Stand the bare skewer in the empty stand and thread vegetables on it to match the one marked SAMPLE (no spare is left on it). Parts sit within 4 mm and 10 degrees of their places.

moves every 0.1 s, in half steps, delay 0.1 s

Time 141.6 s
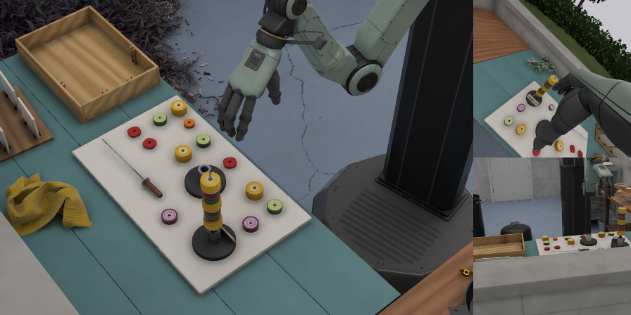C548 R506808562500600500436500423115t519487648i527625649m505626650r484626645e566820612

hold
Rm500498500
Ri497500500m500477498r500488501
Ri495500500m501448482r500451492
Ri493500499m502435455r502429465
Rm502452449r503439437
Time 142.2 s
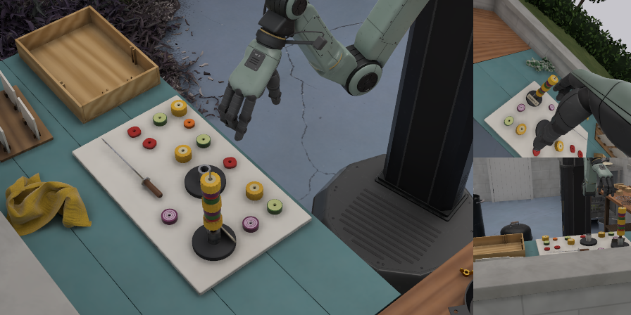C548 R506808562500600500436500423100t519487648i524624649m506587641r483594644e566820612

Rm502478463r503470444
Rm501495485r501494468
Rm501498492
Ri499500500m500500494
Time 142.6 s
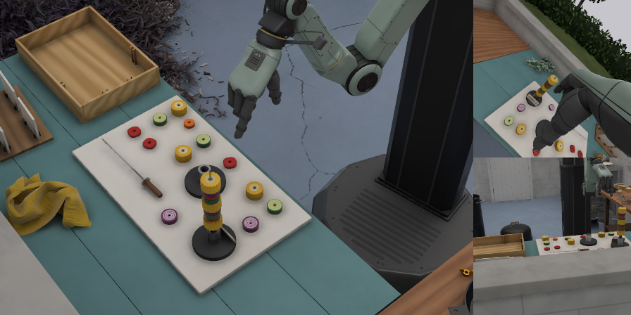C548 R506808562500600500436500423081t520487647i520621650m508553595r486548581e566820612

R482510503498502498500t500503501i500497500
R456528508496502496500t500507501i500494500
R435542513496504494500t500510501i500491500
R421550516494506494500t500511501i500491500
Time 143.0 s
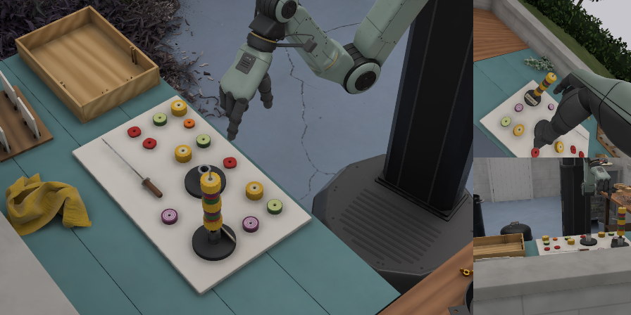C548 R499812563502600498436500424073t520492649i520615650m508553590r486548580e565820613

R415552516494506494500t500511500i500490500
R413552518494504494500t500511500i500489498
R413552516492506496500t500510500i500489492
R413554516492506496500t500508497i501489486
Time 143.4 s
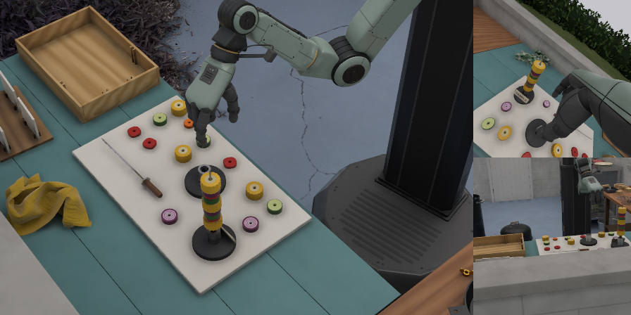C548 R481824566508599494433501426052t520506649i520602649m508553590r486548580e560817617

R415552516492506496500t500509491i502491483
R415552518494506494500t501510485i502491488
R415552518494506496500t502510483i501495494
R419550514494506496500t502509488i501496499
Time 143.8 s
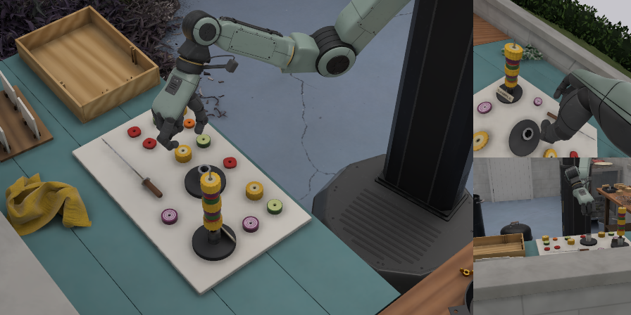C548 R462835570513598488430501429033t521518638i522588631m508553590r486548580e551812620

R427546513494506496500t501505494i501496500
R435538513494506498500t500503498
R441534513496504500500
R446530509496504498500t500501500
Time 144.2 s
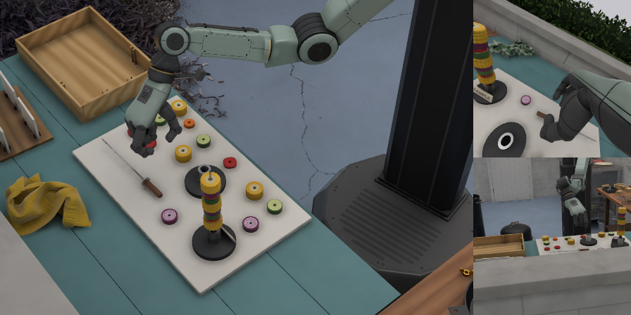C548 R447845573517597484427501431024t522525629i523584631m508553590r486548580e541803622

R452528508496504498500t500503500
R456526508496504500500t500502499i500498499m500500499r500500499
R470516505t500502500i499500500m500499500
R488504501
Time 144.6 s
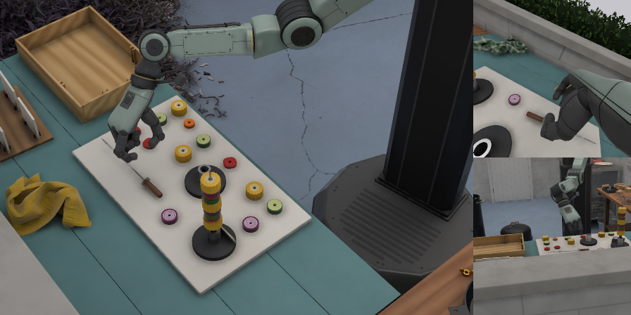C548 R437852574519596480426501433021t522527629i523583630m508553589r486549580e531792623

Rt500501500i500501500
hold
R500498500500500500500m500501500
R500500500
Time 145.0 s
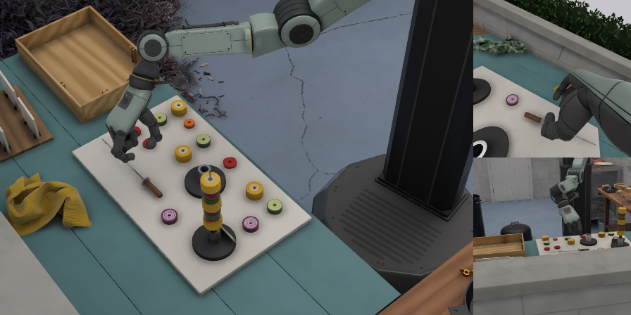C548 R436852574518596480426500433020t522529629i523584630m508552590r486548579e530791623

R500502500
R500512500e500514500
R500528500e500530500
R500542500e500540500
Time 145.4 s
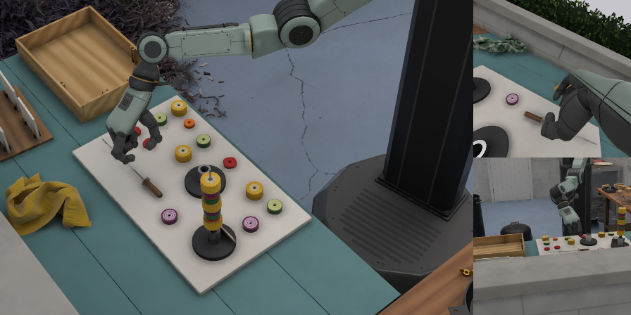C548 R436854574518596480426500433020t522529628i523584630m508553590r486548579e530792623

R498550500e500540500
R500550500e500540500
R500542500e500540500
R502532500e502544500
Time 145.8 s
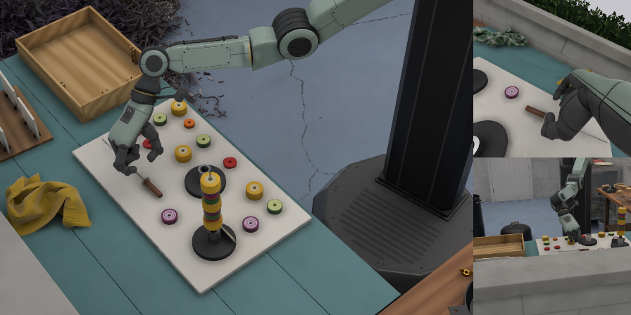C548 R436865574518596480426500433020t522529628i523584630m508553590r486548579e530800623

R500516500e502534500
hold
hold
hold
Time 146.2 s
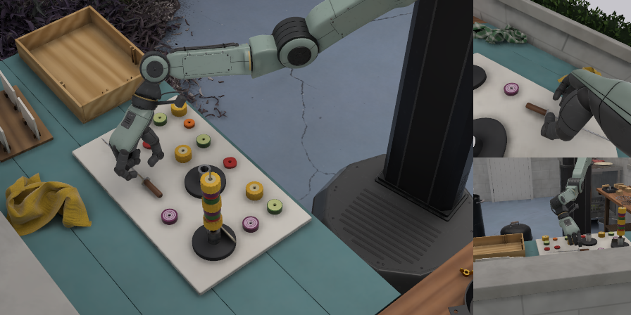C548 R436868574518596480426500433020t522529628i523584630m508553590r486548579e530807623

hold
R506522494
R509540488t500504500i500496500
R511546485t500505500i500495500
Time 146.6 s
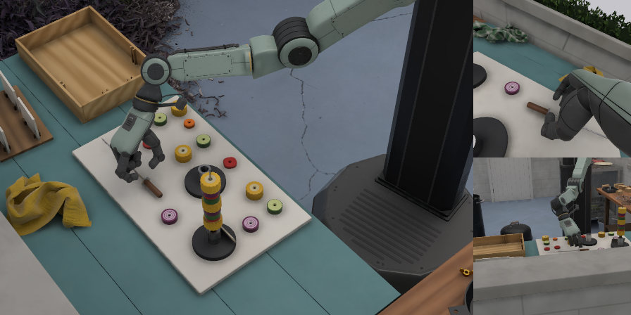C548 R437871573518596480426500433020t522529628i523584630m508553590r486548579e530807622

R509542486
R508534492i500495500
R502522498i500495500
R500510500t500501500
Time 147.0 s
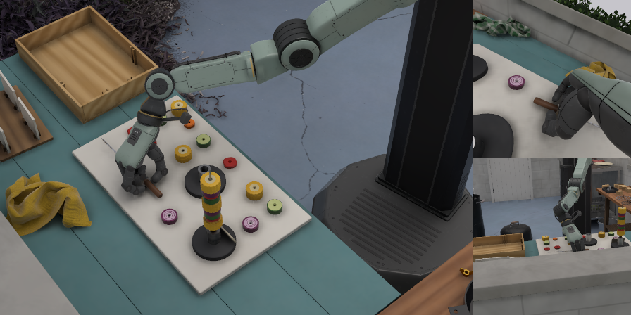C548 R439879571518596480426500433012t522534629i523578630m508553590r486548579e530807621

Rt500503500i500495500
Rt500504500i500495500
R500500500t500504500i500495500
Rt500503500i501495500
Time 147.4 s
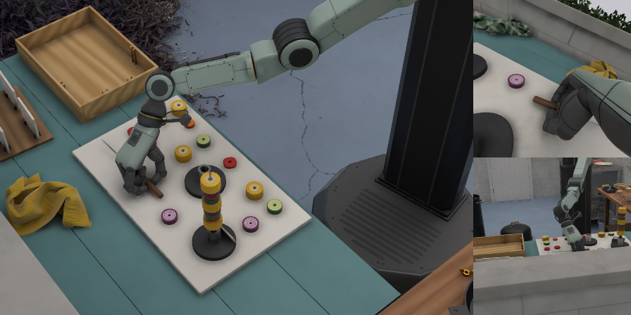C548 R439880571518596480426500433006t522537629i524572631m508553590r486548579e530807621

Rt500503500i501495500
Rt500499499i500499499
R502496500t500501498i500498498m500500498r500500499
R506478500t501504498i501496497m500499496r500500496
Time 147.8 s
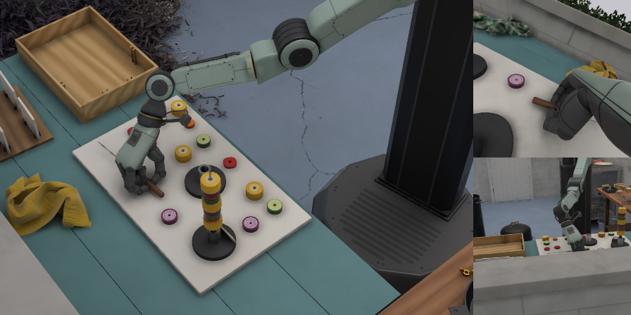C548 R439880571518596480426500433005t522537629i524570631m508553590r486548579e530807621

R512458499500500502500t501505498
R520454499502500504500t501506498i501495498m500500496r500500496
R528466499506498506500m500500496r500500497
R534478498510498510500m500500496r500500497
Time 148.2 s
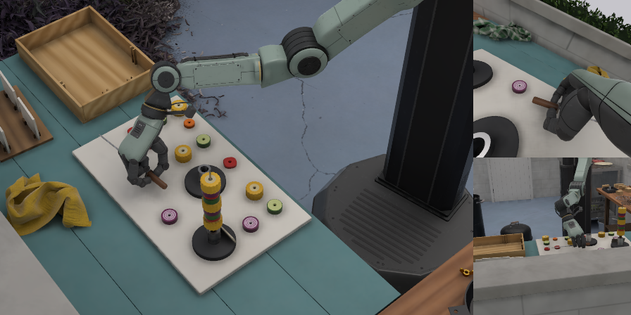C548 R442872571515597482426499433003t522539628i525568630m508552585r486549575e535814621

R538482496511500512500i501495498m500500496r500501497
R538482496511498512500m500500496r500501497
R542478498515498515500
R548472500519498519500m500500497r500501497
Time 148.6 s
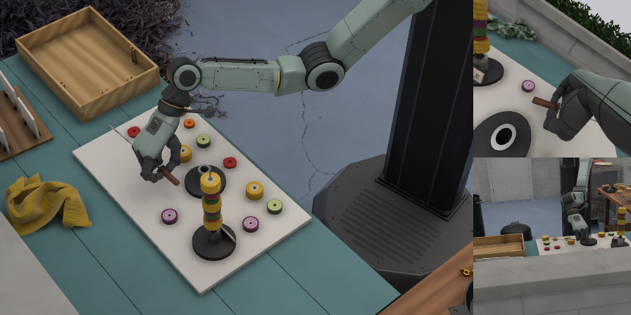C548 R449867571506599490427498432002t522539628i525568630m508552580r486549571e546824620

R546472502521498521500
R534474502523498523500t501506498i500495498m500501497r500501498
R524476503525498525500
R518476503525498527500m500501498r500501499
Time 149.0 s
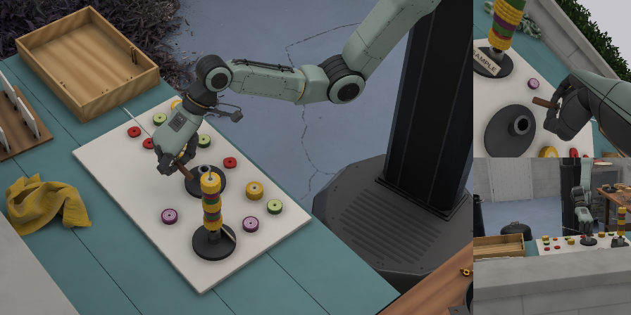C548 R458861572488599506428496431003t522539628i525568630m508553577r486551568e559833618

R518480503525498527500
R520482501525498527500
R520486501525498527500
R518490501525498527500
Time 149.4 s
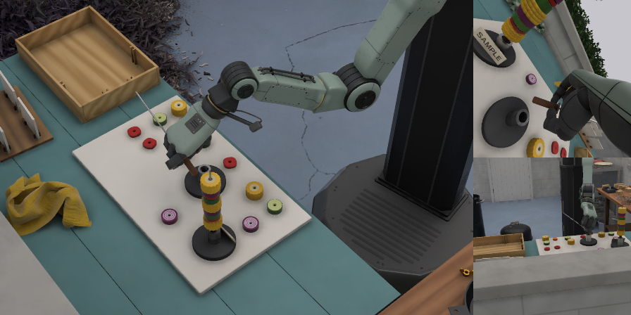C548 R461856574468591524430494429003t522539628i524568630m508554575r486551568e568838616

R518494499525498527500
R518496499525498527500
R520496499525498527500
R520496499525498527500
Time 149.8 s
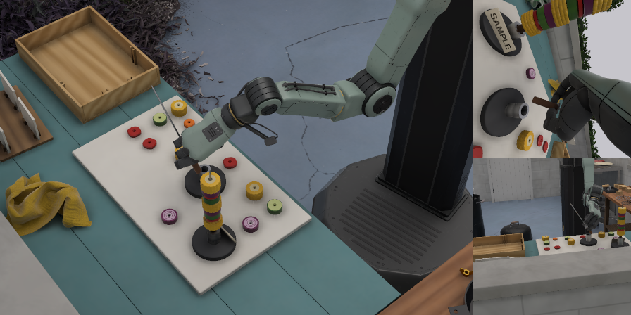C548 R464854574450577540432493427003t522539628i524568630m508554575r486551568e578842616

R520496499525498527500
R520496499525498527500
R518496501525498527500
R518498501525498527500
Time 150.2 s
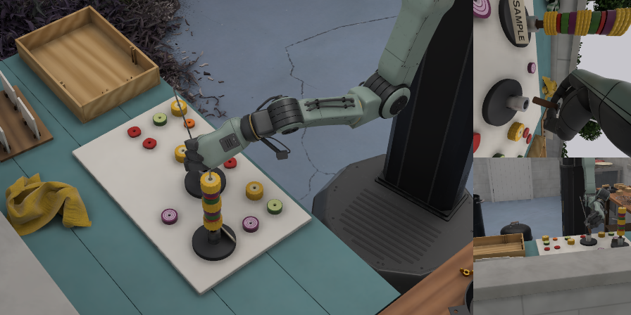C548 R468852575435556552434494425003t522539628i524568630m508554575r486551568e588846618

R518498501523498527500
R516498501519498523500
R510498502513500515500
R504498500506500508500
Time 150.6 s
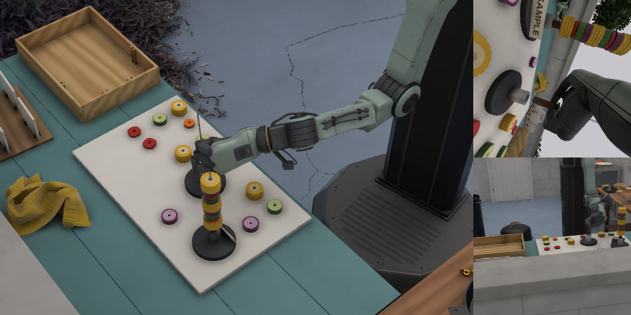C548 R471851575426534558437494423003t522539628i524568630m508554575r486551568e595848621

hold
hold
hold
R498514502498500500500
R498526504496500500500
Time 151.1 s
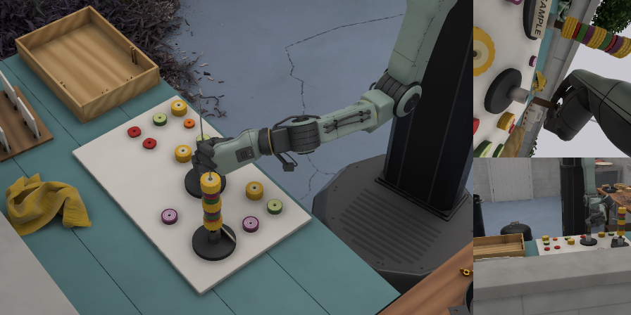C548 R471851575426532559437494423003t522539628i524568630m508554575r486551568e596848621

R498528504496500500500
R500528502
R500532500
R500534500
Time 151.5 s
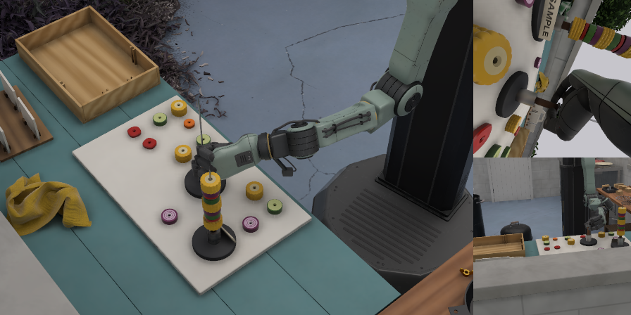C548 R471857576426533558436493423003t522539628i524568630m508554575r486551568e597848622

R500532500
R502526500
R502514500
hold
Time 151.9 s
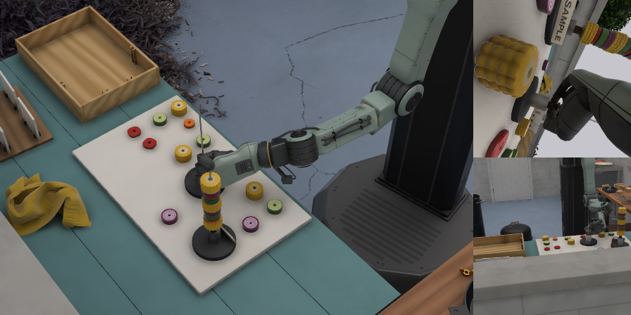C548 R471864576426533558437492423003t522539628i524568630m508554575r486551568e597848623

hold
R500502500t500503499i500497499
Rt501500500i500499500
R500502500t500499500i500501500
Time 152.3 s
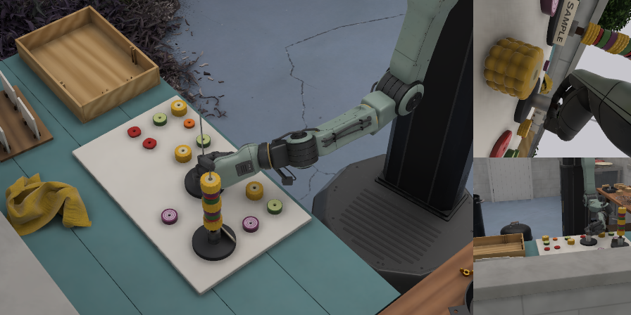C548 R471864576426533558437492423003t522539628i524569631m508554575r486551568e597848623

R504502498
R525500481t501499500i500501500
R546496466t501498500i500501500
R552494466494500496500t501494500i499505499m500500501r500500501
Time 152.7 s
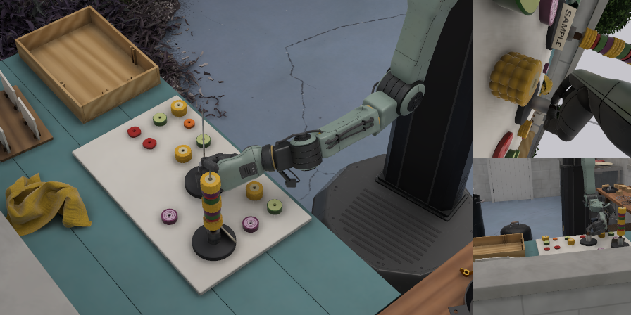C548 R475864573426533558437492423005t522537628i524570631m508554575r486551568e598848623

R543494474488502491500t500491502i499510500m500499506r500498505
R527494485481504483500t500490502i498513500m500498509r500499506
R516494495477504477500t499490502i498513500m500498509r500499506
R510494500473504475500t498491504i498512501m500500508r500499506
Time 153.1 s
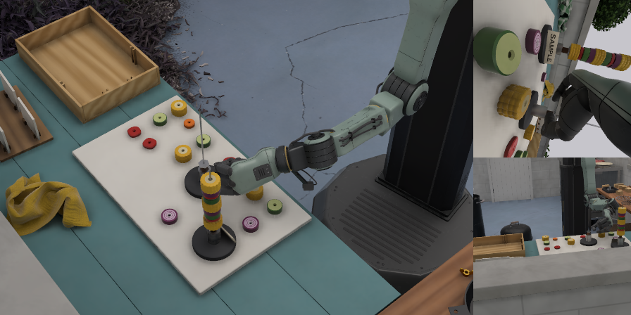C548 R483864568430546555435490425020t522527630i523581631m508552582r486550573e601849623

R510494502473506475500t497490510i497511507r500499506
R512494501473506475500t496493511i498506508m500501504r500499504
R512496501475504475500t498496506i498504507
R512498501475504475500i499502504
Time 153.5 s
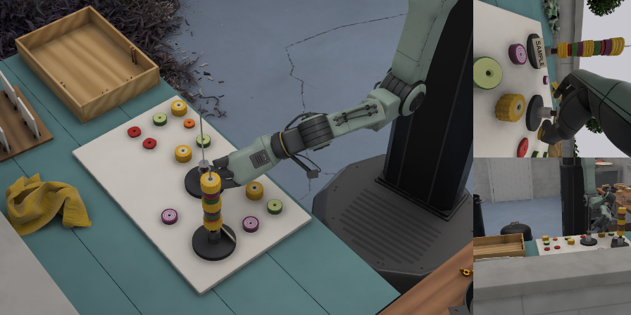C548 R486864568443569545430488430038t519516640i520594638m508552589r486549579e599848622

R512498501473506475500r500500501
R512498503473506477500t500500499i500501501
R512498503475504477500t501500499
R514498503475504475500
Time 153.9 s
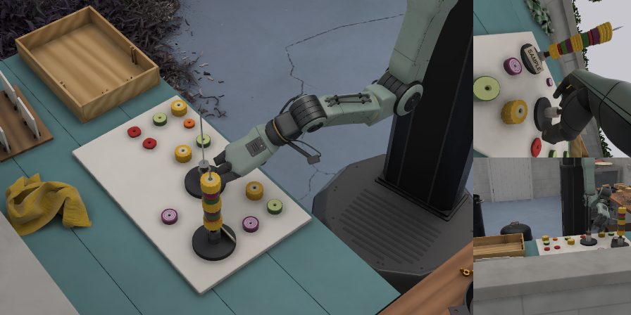C548 R490864568458585531425487435039t519516640i520596641m508552590r486549580e597848623

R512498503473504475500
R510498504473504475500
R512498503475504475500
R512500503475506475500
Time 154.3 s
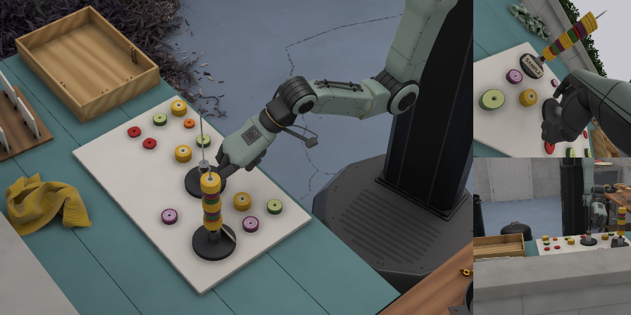C548 R493864568476596513421489439039t519516639i520596641m508552590r486549580e594848624

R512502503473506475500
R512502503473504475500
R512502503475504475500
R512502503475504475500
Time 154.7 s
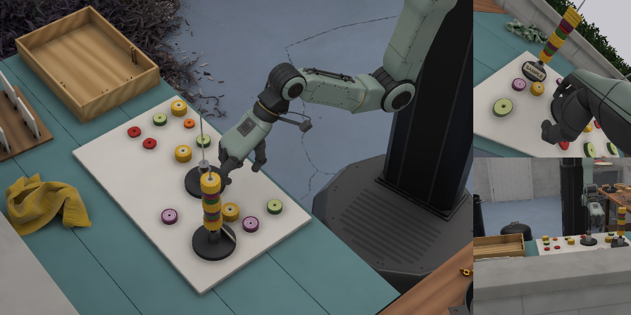C548 R497865568495600494417492444039t520516639i520596641m508552590r486549580e592848625

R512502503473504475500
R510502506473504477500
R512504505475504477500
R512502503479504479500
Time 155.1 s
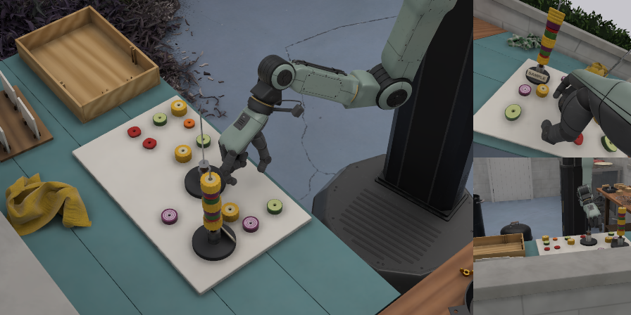C548 R500865568512596474415497448039t520516639i520596641m508552590r486549580e591848628

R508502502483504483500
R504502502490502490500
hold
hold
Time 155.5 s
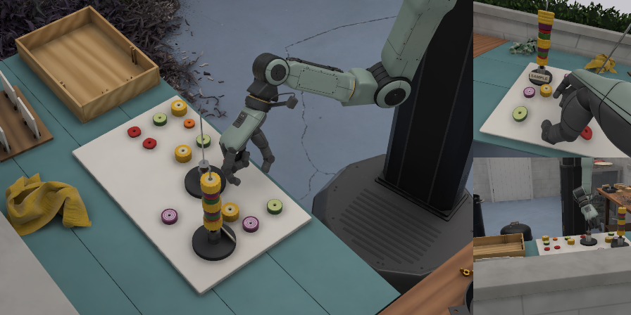C548 R502865568521591463414500450039t520516639i520596641m508552590r486549580e591848629

hold
R491500488500510500500
R483500479500520500500
R479500473502526500500
R475498469500530502500
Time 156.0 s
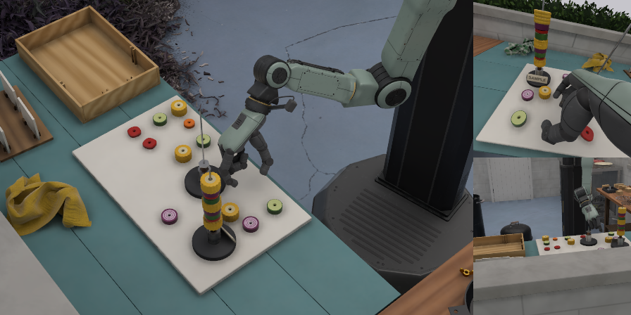C548 R501865565519590462410500456039t520516639i520596641m508552590r486549580e591848628

R474498467500530502500
R474500467500532500500
R477500469500532500500
R479498471500530502500
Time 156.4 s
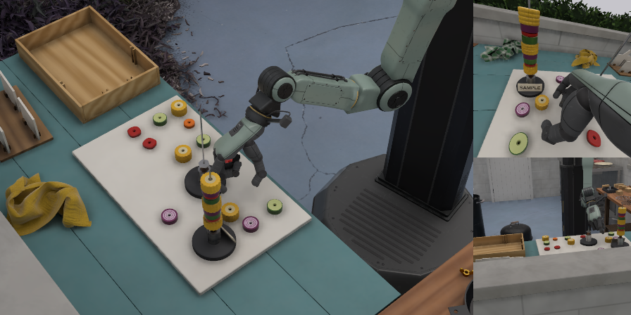C548 R494865558510591459402501478039t520516639i520596641m508552590r486549580e590847625

R481498473500526502500
R481500475500520500500
R487500485500510500500
hold
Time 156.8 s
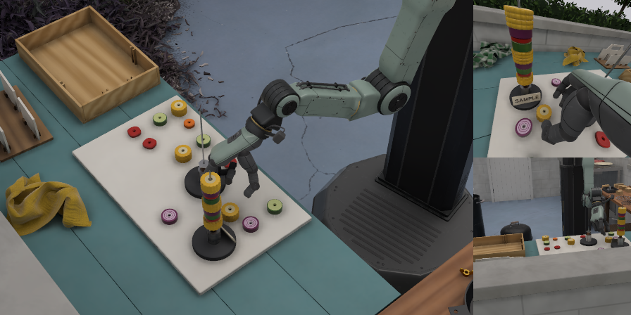C548 R490865552501591458400500498039t520516639i520596641m508552590r486549580e588846621

hold
hold
hold
R502522494t501502497i501498497
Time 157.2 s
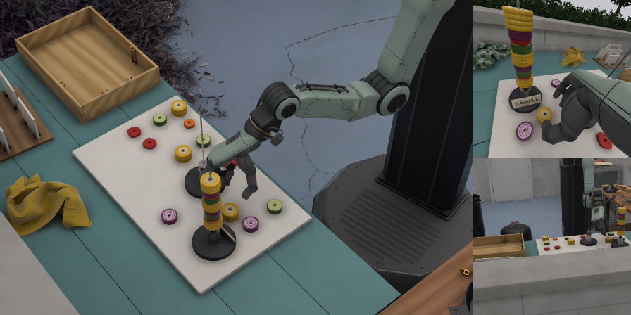C548 R489865551501591458400500499039t520516639i520596641m508552590r486549580e588846621

R501542488t502505492i502495492
R501546484t502505492
R501542486t501504493i501496493
R502534492t501504496i501496496
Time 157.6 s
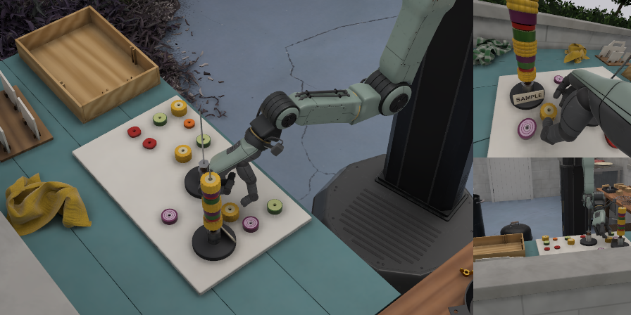C548 R489872549501591458400500499032t521521633i522591634m508552590r486549580e589846621

R502524496500502502500t501504498i501496498
Ri500496500
R500504500500500500500i500495500
Rt499499501i500499499
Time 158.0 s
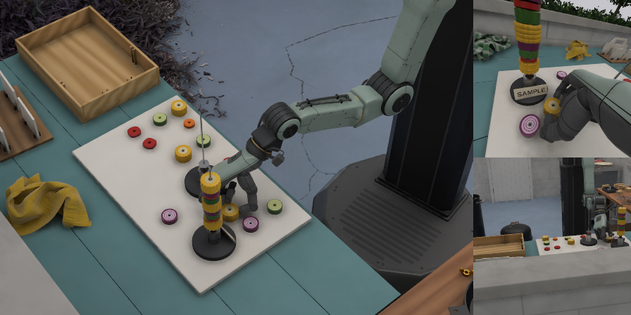C548 R489877548500591458400499499026t522525629i522587631m508552589r486549580e590847621

Rt499501501i500498499m500500498r500500498
Rt500504500i501496498m500500496r500500496
R500496500
R502466502t501507497i501493499m500500496r500500496
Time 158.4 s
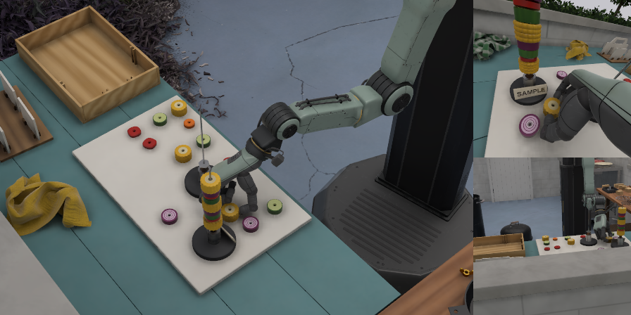C548 R489877548500591458400500499025t522525630i523585630m508552587r486549577e590847621

R502430502m500500496r500500497
R502406506m500500496r500500497
R504396510m500500496r500501497
R507392512m500500496r500501497
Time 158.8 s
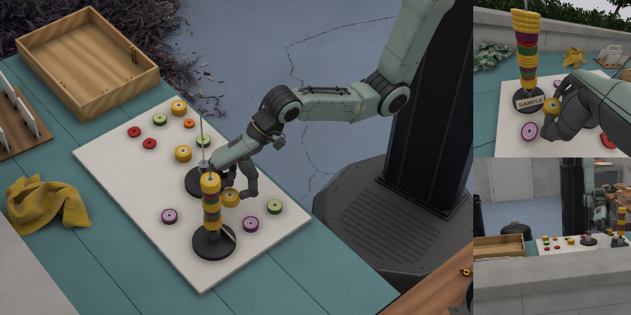C548 R490862549500591458400499500023t522526629i523585631m508552582r486549573e588846620

R507390512i501493498r500501497
R507390514m500500497r500501497
R505390514
R503390516m500501498r500501498
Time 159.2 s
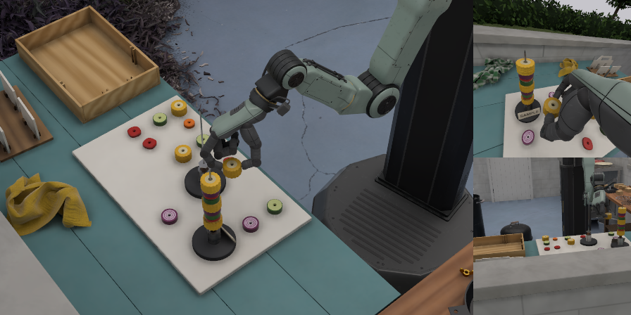C548 R492838552500591458400499500023t522526629i522585631m508553578r486550569e580843616

R497392522
R482400535
R466412548
R447436561
